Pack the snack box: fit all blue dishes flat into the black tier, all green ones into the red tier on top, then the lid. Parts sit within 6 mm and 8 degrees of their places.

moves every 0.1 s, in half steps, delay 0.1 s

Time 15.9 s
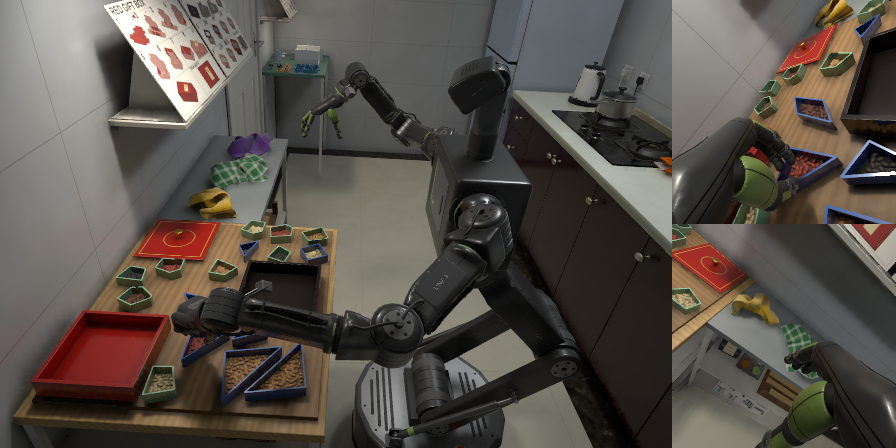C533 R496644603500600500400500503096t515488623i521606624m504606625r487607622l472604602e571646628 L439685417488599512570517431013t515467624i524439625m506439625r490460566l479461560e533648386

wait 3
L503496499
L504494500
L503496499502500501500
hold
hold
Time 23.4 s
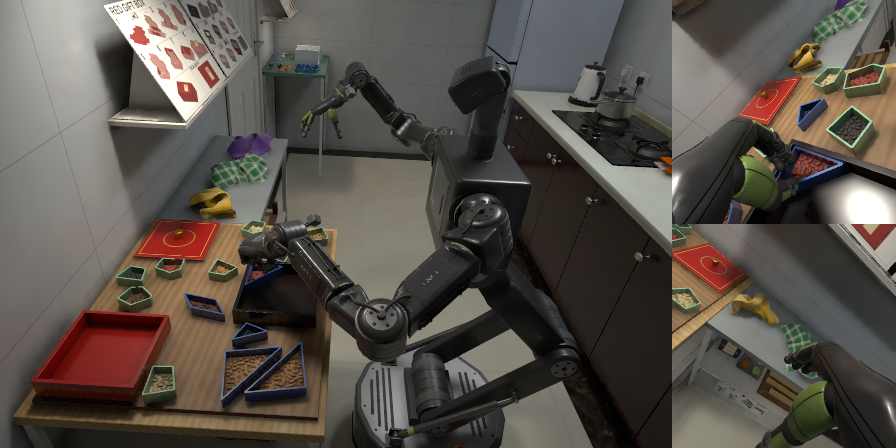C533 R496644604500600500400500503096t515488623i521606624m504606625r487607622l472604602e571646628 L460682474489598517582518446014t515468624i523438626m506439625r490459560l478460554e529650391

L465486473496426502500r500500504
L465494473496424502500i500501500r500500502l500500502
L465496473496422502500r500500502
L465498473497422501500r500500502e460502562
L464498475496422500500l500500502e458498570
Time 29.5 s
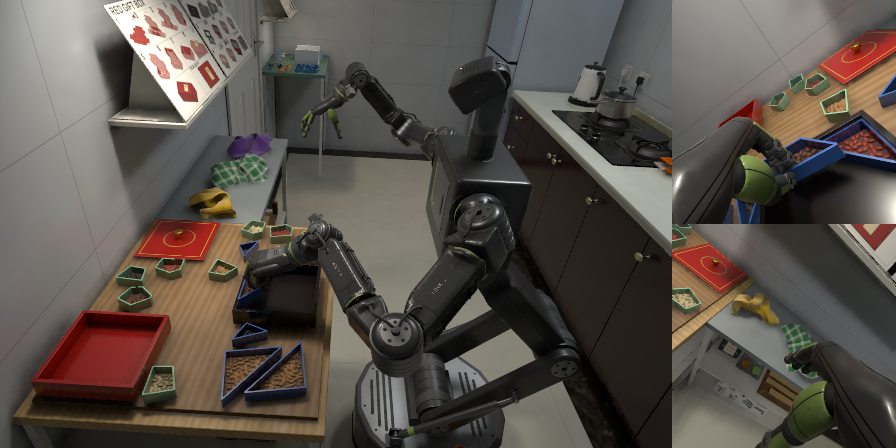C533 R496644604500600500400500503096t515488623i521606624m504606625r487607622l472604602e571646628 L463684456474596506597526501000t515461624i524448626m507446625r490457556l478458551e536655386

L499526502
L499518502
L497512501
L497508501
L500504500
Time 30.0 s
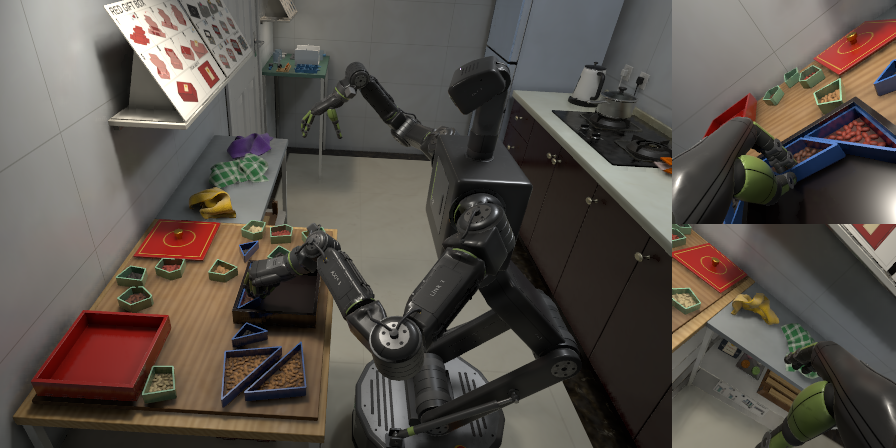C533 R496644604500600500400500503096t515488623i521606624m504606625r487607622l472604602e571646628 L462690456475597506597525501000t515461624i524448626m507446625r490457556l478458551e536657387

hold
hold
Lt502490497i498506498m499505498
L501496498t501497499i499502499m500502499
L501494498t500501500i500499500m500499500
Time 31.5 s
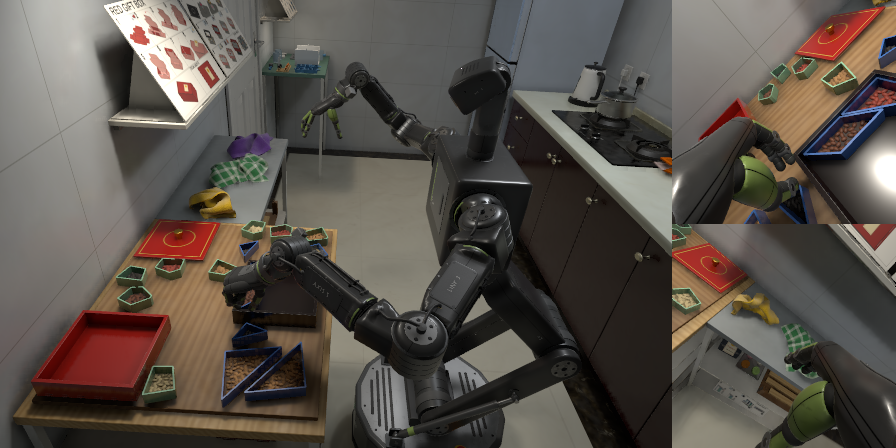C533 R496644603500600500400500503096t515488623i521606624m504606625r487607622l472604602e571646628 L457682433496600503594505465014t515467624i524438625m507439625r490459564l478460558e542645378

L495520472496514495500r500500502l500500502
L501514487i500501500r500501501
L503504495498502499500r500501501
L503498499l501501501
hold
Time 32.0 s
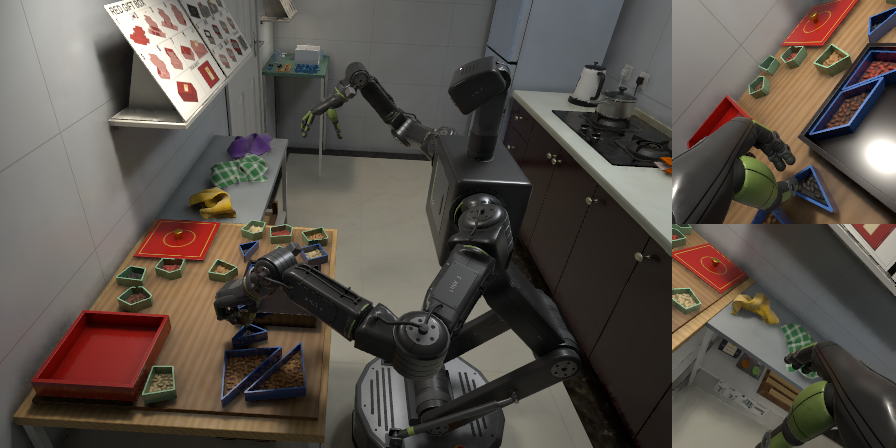C533 R496644604500600500400500503096t515488623i521606624m504606625r487607622l472604602e571646628 L457685429498600501591502459013t515467624i524439625m507439625r490460566l479461560e542645378

hold
hold
L502498501
hold
L502498501
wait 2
L501508503e501494498
L500516504501500503500
L499522502
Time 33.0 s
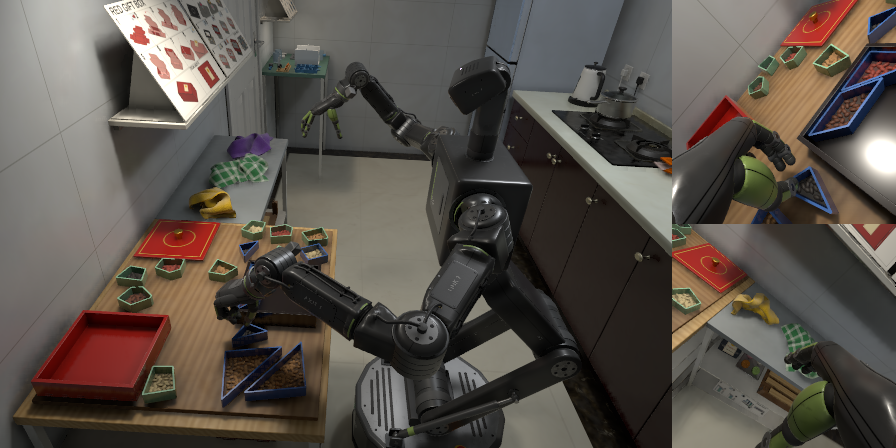C533 R496644604500600500400500503096t515488623i521606624m504606625r487607622l472604602e571646628 L456686430498600501591502459013t515467624i524439625m507439625r490460566l479461560e542645378

L500528500
L500522500
L503516499
L503506499
hold
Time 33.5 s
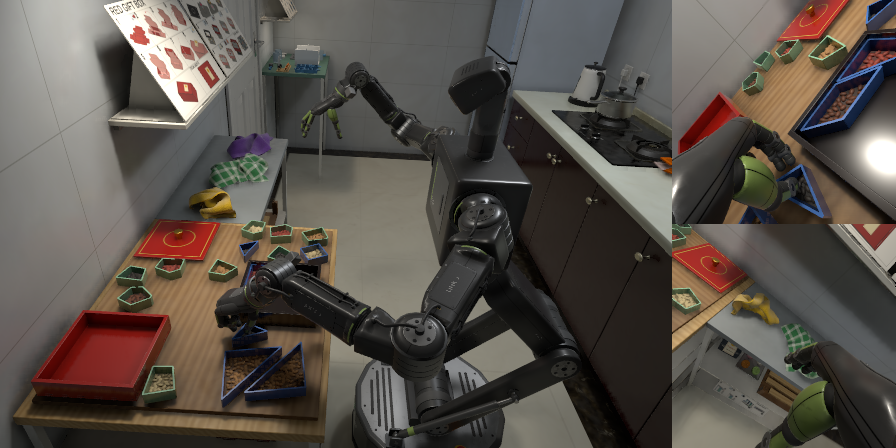C533 R496644604500600500400500503096t515488623i521606624m504606625r487607622l472604602e571646628 L456692430497600501591503459013t515467624i524439625m507439625r490460566l479461560e542647378

hold
L501500498t500495500i500505500m500505500
hold
L502500501i500505500m500505500
Lt500496500i500505500m500505500
Lt500496500i500505500m500505500
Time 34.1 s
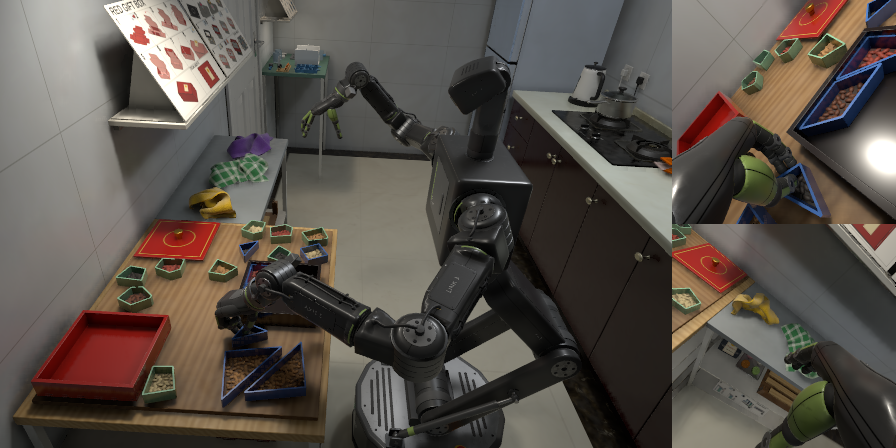C533 R496644604500600500400500503096t515488623i521606624m504606625r487607622l472604602e571646628 L456693430497600501591503459004t515463624i524444625m507444625r490460566l479461560e542647378

Lt500496500i500505500m500505500
Lt500497499i499502499m500501499l500500499
L501496498t501491497i499504498m499503498r500500498l500499498
L501476498t502486494i498506497m499505496r500500497l500500497
L501450498t502485494l501500497
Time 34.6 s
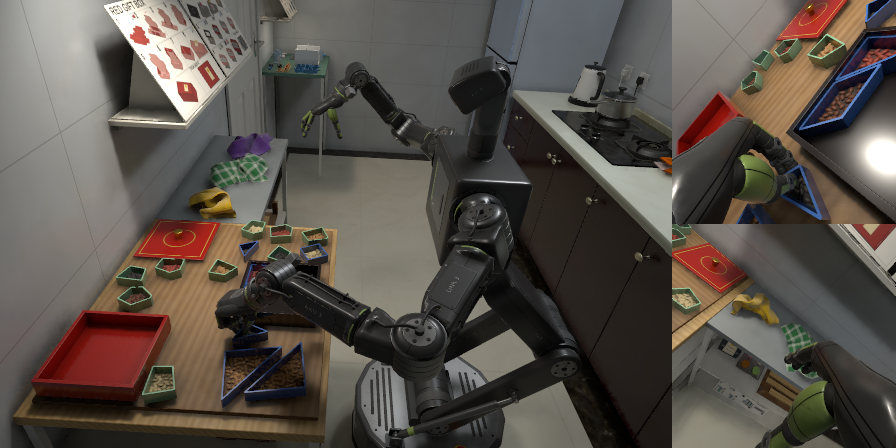C533 R496644604500600500400500503096t515488623i521606624m504606625r487607622l472604602e571646628 L456692430498600501591503459000t515461624i524447626m506446625r490460565l479461559e542646378

L502432501i498507497m499507497r500500497l501500497
L504428505500508500500r500500497
L510438519500532500500l500500498
L516456532500556500500r500500497l500500498
L520476541500566500500
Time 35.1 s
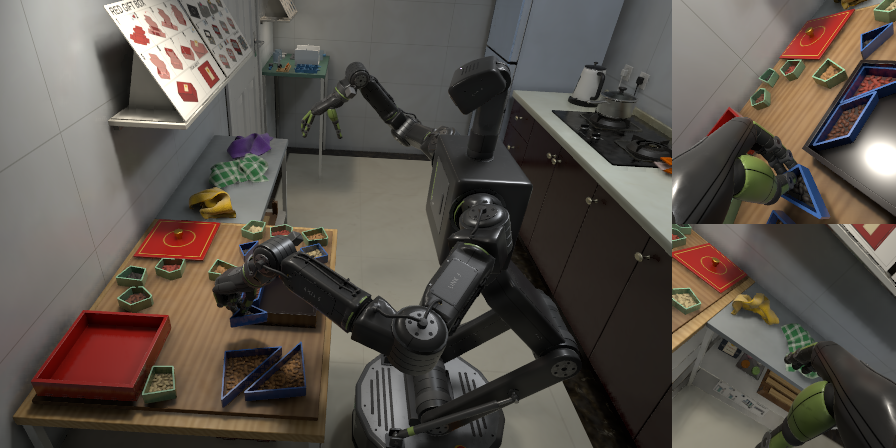C533 R496644604500600500400500503096t515488623i521606624m504606625r487607622l472604602e571646628 L457676433497600501583503445000t515460624i523447625m505447625r490460561l479461555e540642379

L521490544501570498500r500499497l500499498
L521496544501570498500
L519496543500570500500
L520496541500570500500t501486495r499499498l500499499
L520498541501570498500e455496546
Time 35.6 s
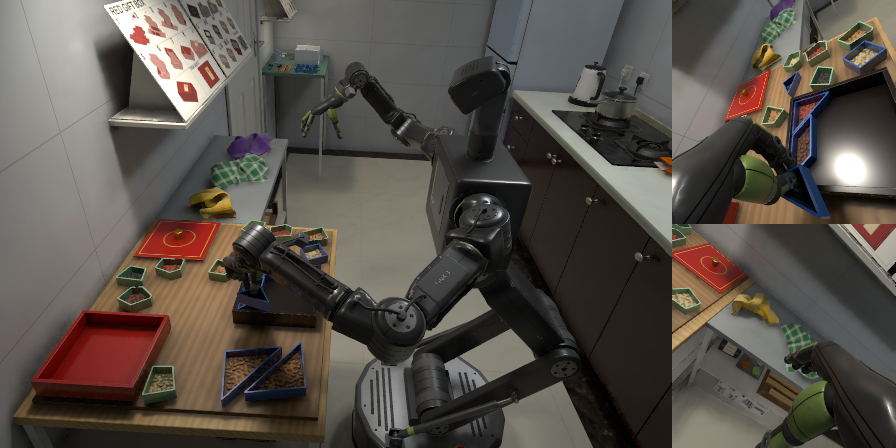C533 R496644604500600500400500503096t515488623i521606624m504606625r487607622l472604602e571646628 L462674446499600502532502405000t515460624i523447625m505447625r490459558l479460553e530644388

L519498543500570500500
L519496543500570500500r500498499l500499499
L522498542500570500500
L520498541500570500500
L520502541500568500500
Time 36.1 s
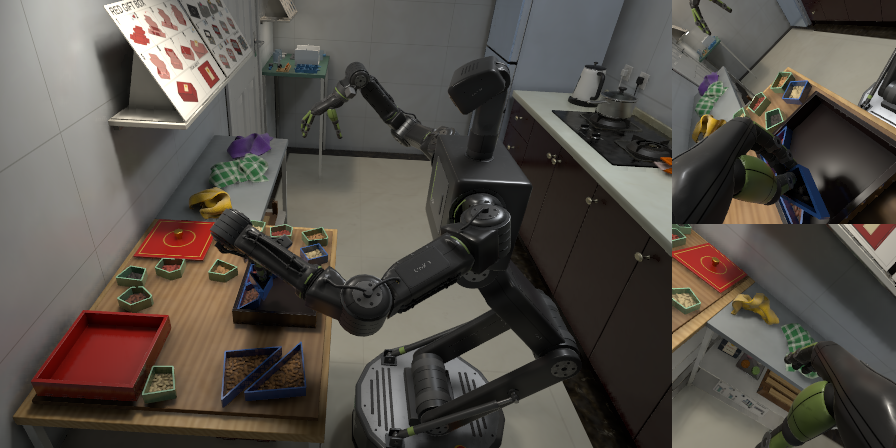C533 R496644604500600500400500503096t515488623i521606624m504606625r487607622l472604602e571646628 L468674458501600502465503406000t514460624i523447625m505447625r490457556l478458551e517643404

L518506540500566500500
L515516530498550499500
L511522518498530499500
L506516506500514500500
hold
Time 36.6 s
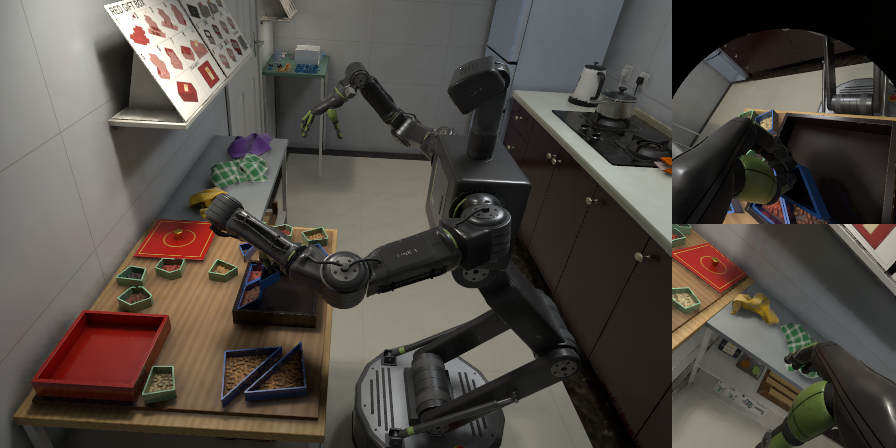C533 R496644604500600500400500503096t515488623i521606624m504606625r487607622l472604602e571646628 L471678467502600501427502432000t514460624i523447625m505447625r490457556l478458551e512644416

hold
hold
L501508505501498503500
L501518510
L501524505501498503500
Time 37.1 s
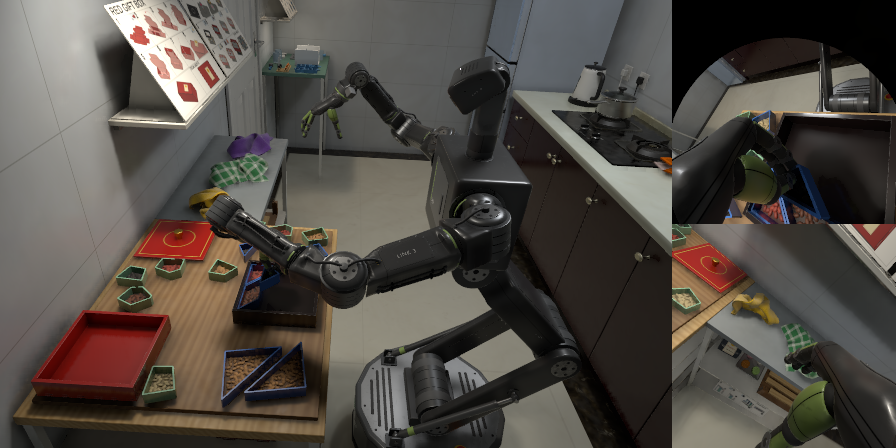C533 R496644604500600500400500503096t515488623i521606624m504606625r487607622l472604602e571646628 L471680467501600501427502431000t514460624i523447625m505447625r490457556l478458551e512645416

L500528500e504508498
L501530498e504508498
L501528498
L499524497
L498518499
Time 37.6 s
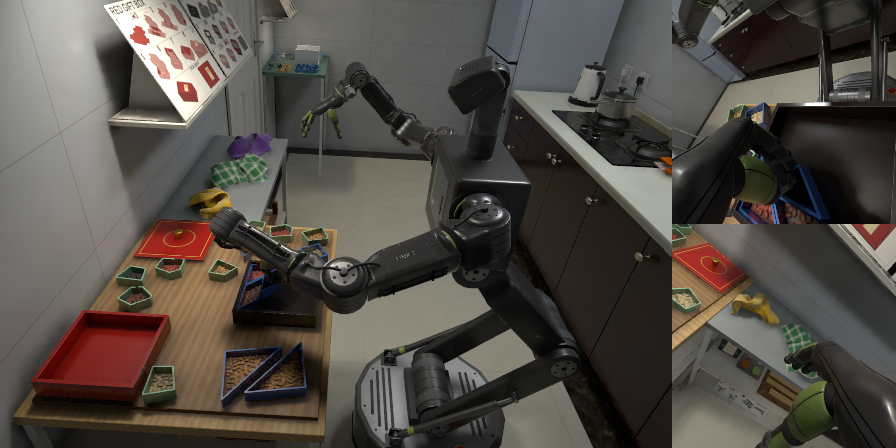C533 R496644604500600500400500503096t515488623i521606624m504606625r487607622l472604602e571646628 L471688468500600502428501431000t514460624i523447625m505447625r490457556l478458551e513648416

L498512499
L498508499
L499504497
hold
hold
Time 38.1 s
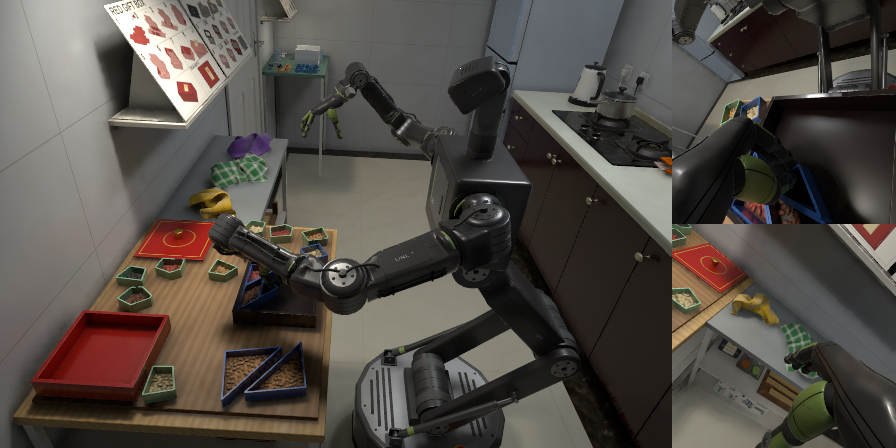C533 R496644604500600500400500503096t515488623i521606624m504606625r487607622l472604602e571646628 L470691468500600502428501431000t514460624i523447625m505447625r490457556l478458551e513649417

hold
hold
hold
L500498496
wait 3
Lt500493498i499504499m500504498
Lt500501500i500501500m500501500
L501496498t500502500i500498500m500498500
L501492498t500504500i500496500m500496500
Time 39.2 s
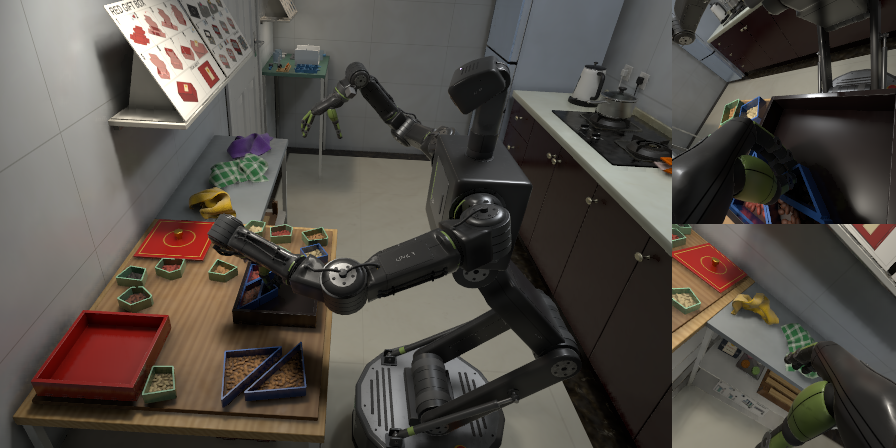C533 R496644604500600500400500503096t515488623i521606624m504606625r487607622l472604602e571646628 L470691468500600502428501431001t514462624i524446626m506446626r490457556l478458551e513648417

L501474494500498500500t500506500i500493500m500493500r500501502l500501501
L500456484499492502500t500505500i500493500m500493500r500503503l500500503
L494454453495476504500i500496500m501496500r500501505l500501504
L488462420492458507500r500501503l501503504
L485478397489446507500t501500500r500500502l501502505e538482418
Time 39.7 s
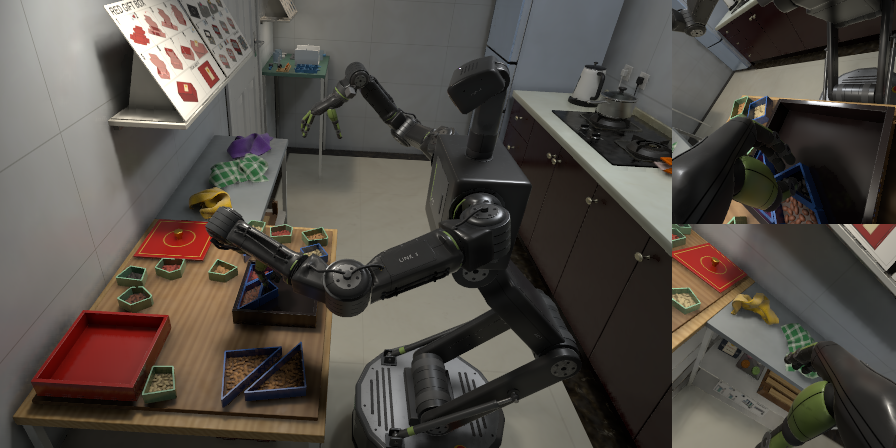C533 R496644604500600499400500503096t515488623i521606624m504606625r487607622l472604602e571646628 L468682458497600497441496419014t514467624i523439626m506439625r490459560l478460555e516645408

L482490386487440506500r500501505
L481496381485438505500
L479500380486436504500r500500504l500500502
L480506390487442502500r500500502
L482512402486450501500
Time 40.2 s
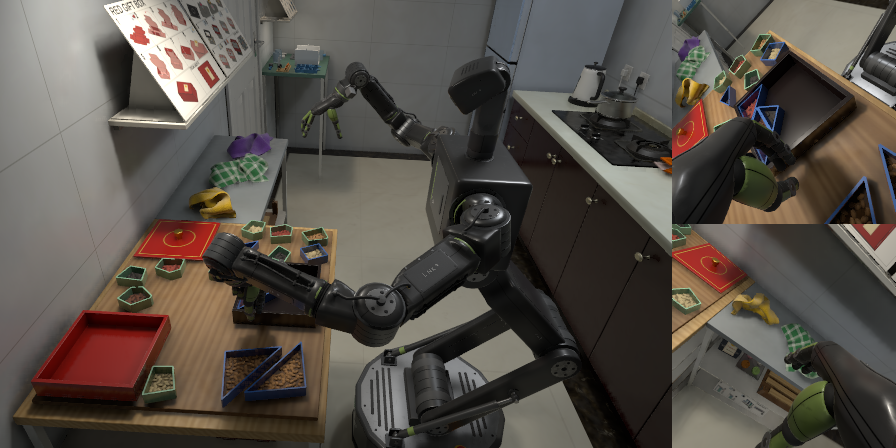C533 R496644604500600500400500503096t515488623i521606624m504606625r487607622l472604602e571646628 L462681425499599483496483401014t515467624i523439626m506439625r490460566l478461559e528642390

L488518429488462500500
L494520458494478499500
L499512481497490501500
L500502496
hold
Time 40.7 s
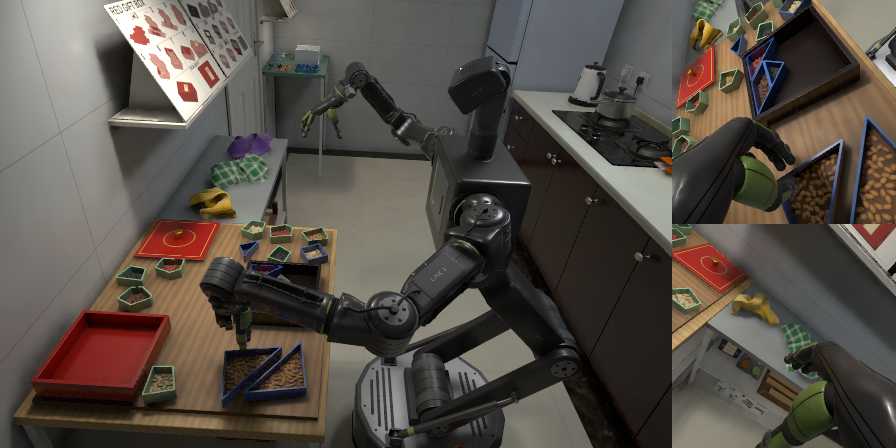C533 R496644604500600500400500503096t515488623i521606624m504606625r487607622l472604602e571646628 L460685414504598478516478404014t515467624i523439626m506439625r490460566l478461560e531642387

hold
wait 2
L502498501
Le498490499
L502498501
hold
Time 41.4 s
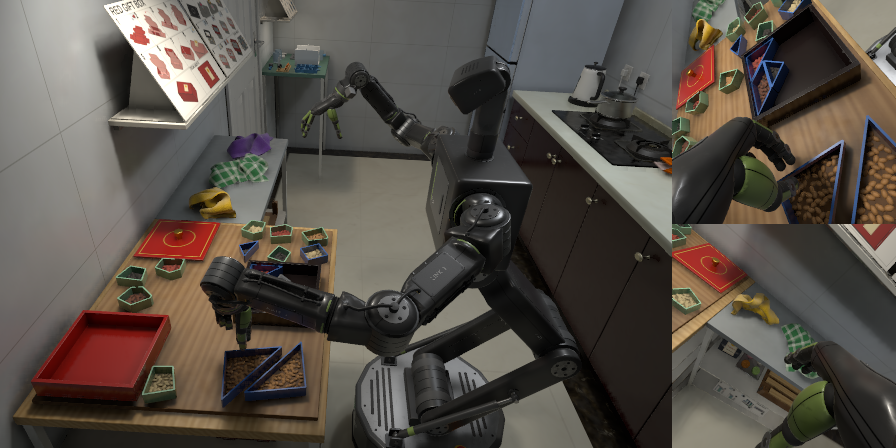C533 R496644604500600500400500503096t515488623i521606624m504606625r487607622l472604602e571646628 L460685415503598478515478404014t515467624i523439626m506439625r490460566l478461560e531641386

hold
L501508503
L500518504
L501524503
L502526501
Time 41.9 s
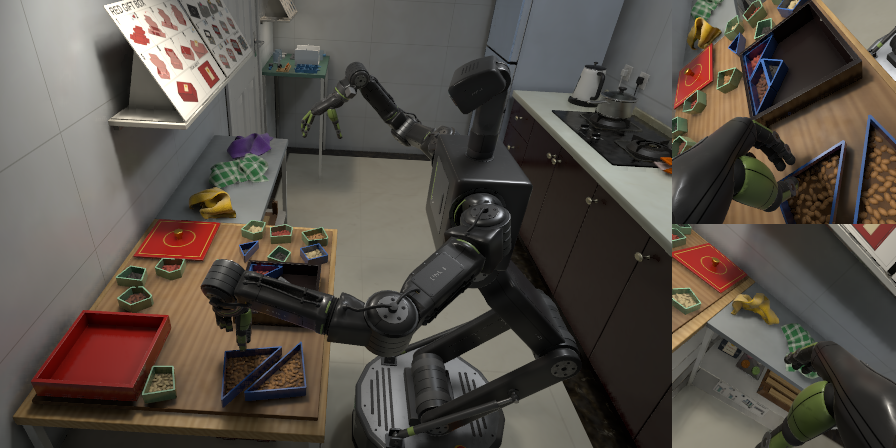C533 R496644604500600500400500503096t515488623i521606624m504606625r487607622l472604602e571646628 L460689415503598478515478404014t515467624i523439626m506439625r490460566l478461560e531643387

L503522499
L503516499
hold
hold
hold
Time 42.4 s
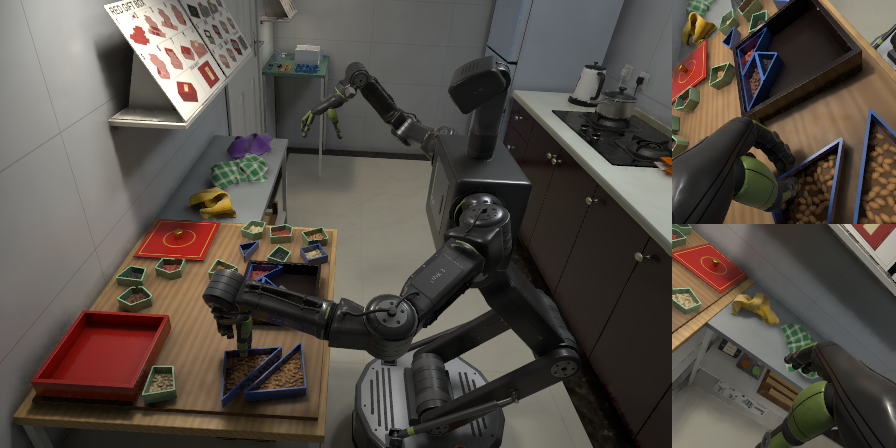C533 R496644604500600500400500503096t515488623i521606624m504606625r487607622l472604602e571646628 L460693415503598478515478404014t515467624i523439626m506439625r490460566l478461560e531644387

L501500498t500496500i500506500m500505500
hold
L502500501502500501500i500506500m500506500
Lt500496500i500507499m500506499
Lm500506499
Lt500496500i500503500
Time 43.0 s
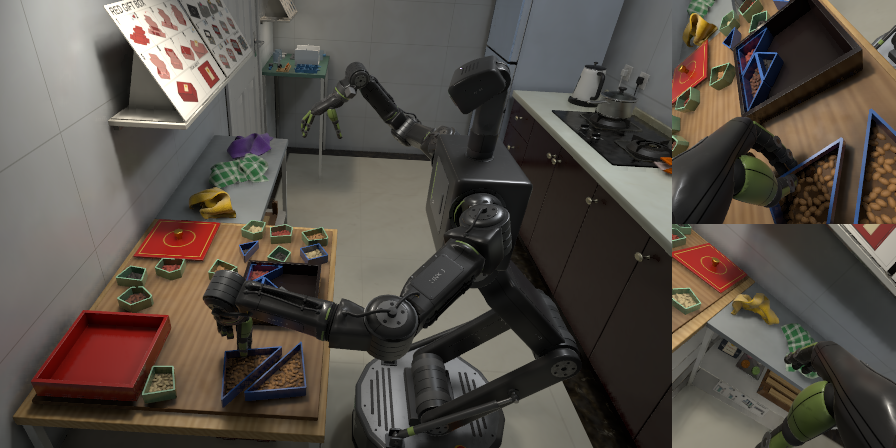C533 R496644604500600500400500503096t515488623i521606624m504606625r487607622l472604602e571646628 L460693415503598479516479404001t515463625i524447626m507447625r490460566l478461560e531645387

Lt500495498i499503499m499501499
Lt501487495i498506497m499504497r500500497l501500498
Lt502480491i497510495m499508495
L501494498t502480491m499509495r500500497l501499497
L502472501t502481492i498511496r500500497l501500497
L506448506499504502500r500500497
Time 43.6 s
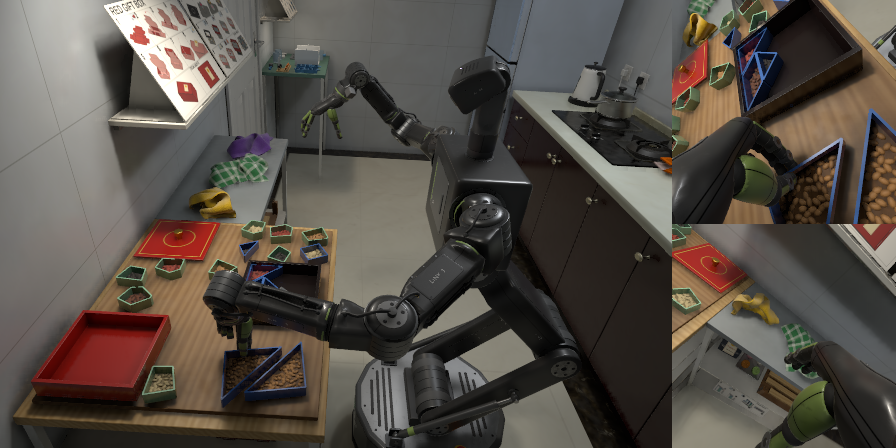C533 R496644603500600500400500503096t515488623i521606624m504606625r487607622l472604602e571646628 L460692415503598479516479404000t515461623i523448625m506447624r490460563l479460557e531644387

L515434522499516502500r500500497l500500498
L526434543498530499500t503480492r500500497l500500498
L538448567499546497500
L548466585499560497500m500508496r500499497l500499498
L556480596498568499500
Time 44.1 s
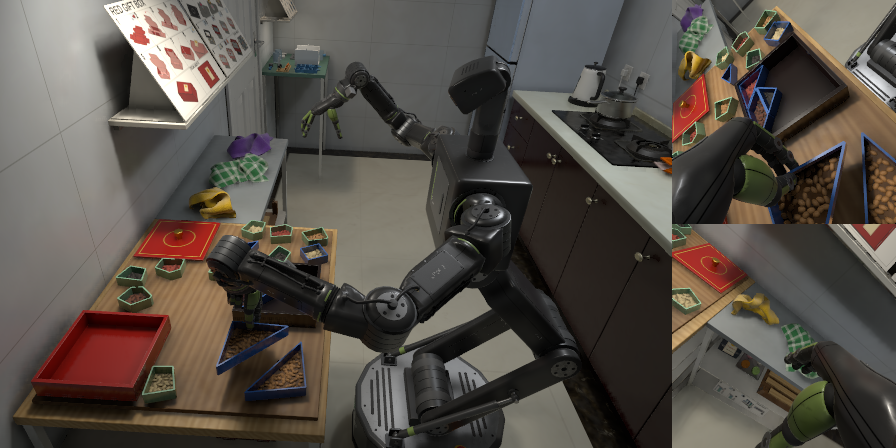C533 R496644604500600500400500503096t515488623i521606624m504606625r487607622l472604602e571646628 L466678427497598478488478403000t515462624i524449625m505448624r490460559l479461554e528640389

L558492600498570499500e471502534
L553498592499564497500r499499499l500499498e468500539
L547502582499558497500e470502540
L537504560501542498500
L525506537501528498500r500498499
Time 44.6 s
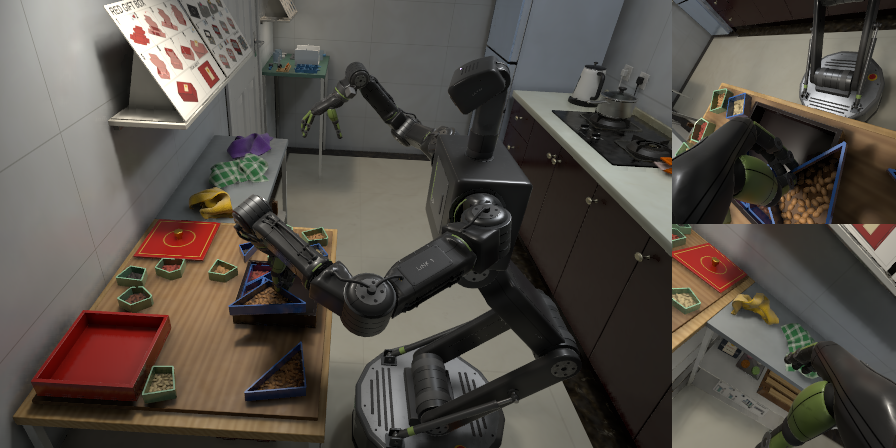C533 R496644604500600500400500503096t515488623i521606624m504606625r487607622l472604602e571646628 L479677452486597482435477427000t515462624i524449625m505447624r490458557l478459551e520641399

L513502517500514500500
L505500503500504500500
hold
hold
hold
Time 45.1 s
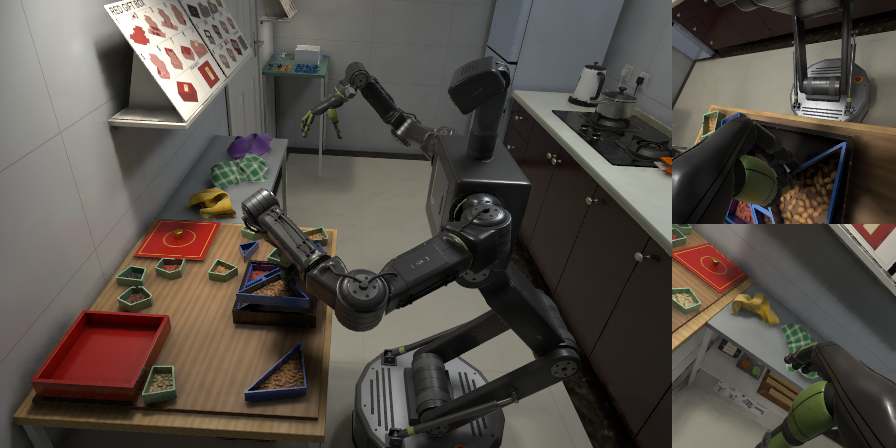C533 R496644604500600500400500503096t515488623i521606624m504606625r487607622l472604602e571646628 L481678456484597484429478433000t515462624i524449625m505447624r490457556l478459551e520642400

L503496499
L502502504499496502500
L502510508496490500500
L501516510494490499500
L501518505i496511495m500508497l500499500
L503514499499498502500
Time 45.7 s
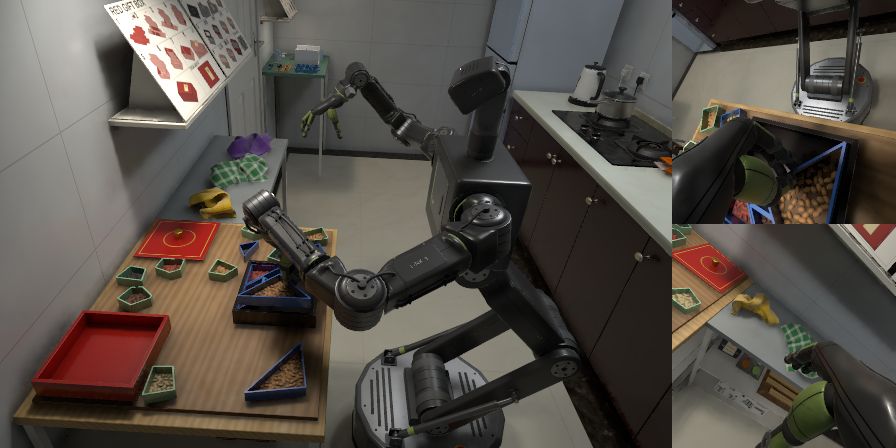C533 R496644604500600500400500503096t515488623i521606624m504606625r487607622l472604602e571646628 L481681458486597480433476430000t515462624i524449625m505447624r490457556l478459551e519643402

L505508496
L503502495
L503502495
L505506496
L504510498
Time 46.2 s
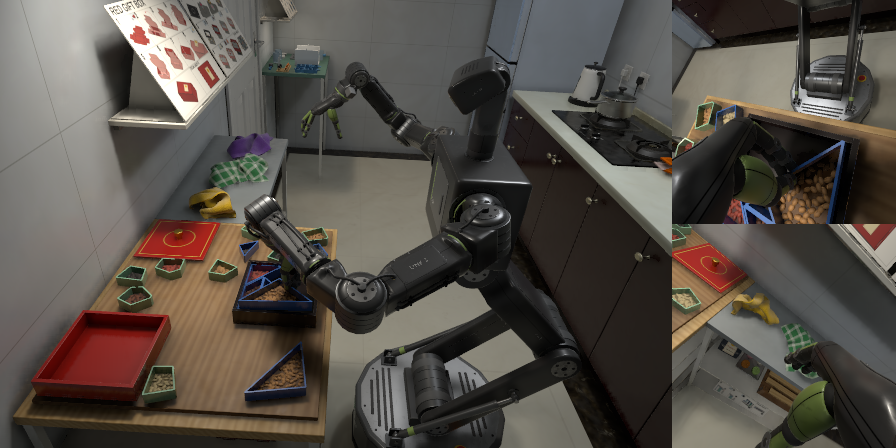C533 R496644604500600500400500503096t515488623i521606624m504606625r487607622l472604602e571646628 L482683457486597480433476430000t515462624i522449625m506448625r490457556l478458551e520644401

L501514498
L501520498
L501522498
L498518496
L496512495
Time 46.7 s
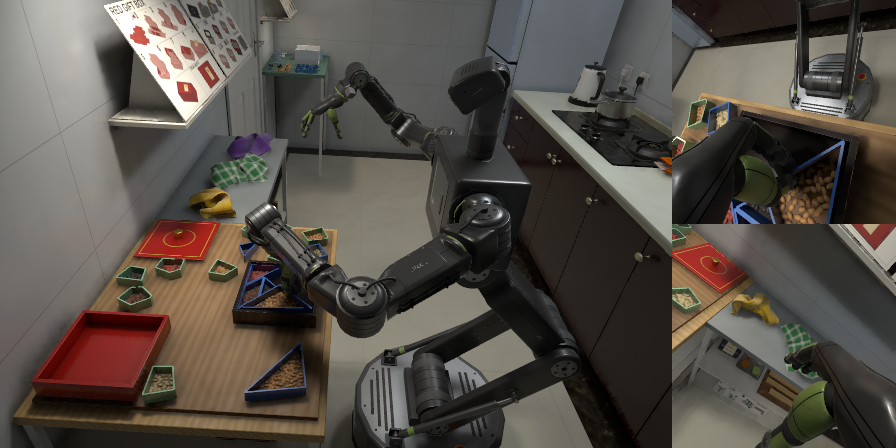C533 R496644604500600500400500503096t515488623i521606624m504606625r487607622l472604602e571646628 L482689457486597480433476430000t515462624i522449625m506448625r490457556l478458551e520647401

L498510496
L499506497
L501500498i499510495
hold
hold
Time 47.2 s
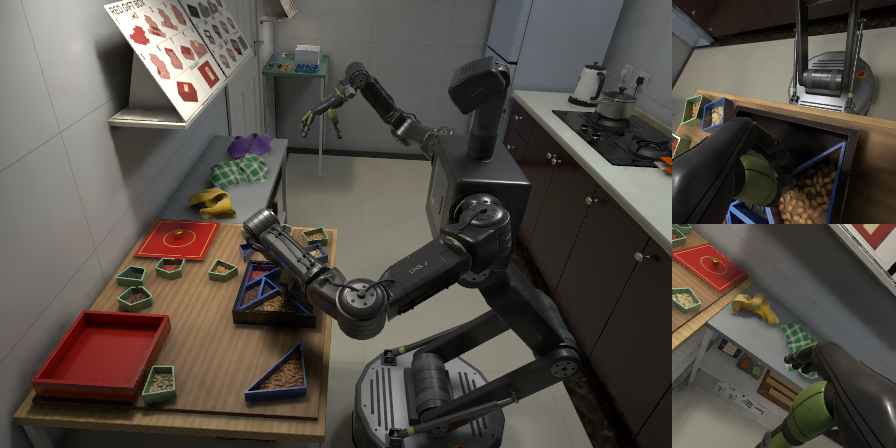C533 R496644604500600500400500503096t515488623i521606624m504606625r487607622l472604602e571646628 L481691457486597480433475430000t515462624i523449625m506448625r490457556l478458551e520648401

hold
hold
L502498497
L503498495
hold
